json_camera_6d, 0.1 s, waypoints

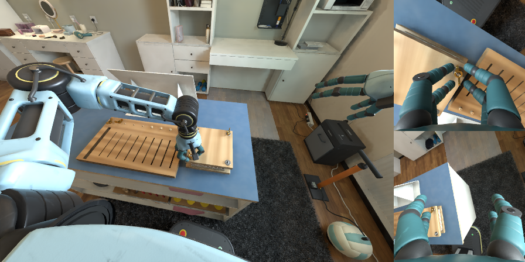R 416 -88 390, -11 9 99, 87 48 5, 112, tips 19 -66 131, 19 66 131, -19 66 131, -19 -66 131. L -28 92 521, 1 65 76, -96 23 -19, 16, tips 19 15 131, 19 -17 131, -19 -16 131, -19 16 131. Base. Head 17 50. Camera 1333, 0 -65 -76
{"right": {"position": [0.416, -0.088, 0.390], "rotation": [0.472, -0.871, 0.136, 0.874, 0.483, 0.054], "gripper": 0.112, "thumb": [0.019, -0.066, 0.131], "index": [0.019, 0.066, 0.131], "middle": [-0.019, 0.066, 0.131], "ring": [-0.019, -0.066, 0.131]}, "left": {"position": [-0.028, 0.092, 0.521], "rotation": [0.293, 0.728, -0.620, -0.956, 0.226, -0.186], "gripper": 0.016, "thumb": [0.019, 0.015, 0.131], "index": [0.019, -0.017, 0.131], "middle": [-0.019, -0.016, 0.131], "ring": [-0.019, 0.016, 0.131]}, "base": [0.000, 0.000, 0.000], "head": [0.295, 0.866]}

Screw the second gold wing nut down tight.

{"right": {"position": [0.416, -0.089, 0.389], "rotation": [0.482, -0.866, 0.133, 0.868, 0.493, 0.059], "gripper": 0.112, "thumb": [0.019, -0.065, 0.131], "index": [0.019, 0.066, 0.131], "middle": [-0.019, 0.065, 0.131], "ring": [-0.019, -0.065, 0.131]}, "left": {"position": [-0.028, 0.086, 0.514], "rotation": [0.402, 0.697, -0.594, -0.916, 0.309, -0.257], "gripper": 0.015, "thumb": [0.019, 0.016, 0.131], "index": [0.019, -0.016, 0.131], "middle": [-0.019, -0.016, 0.131], "ring": [-0.019, 0.017, 0.130]}, "base": [0.000, 0.000, 0.000], "head": [0.291, 0.866]}
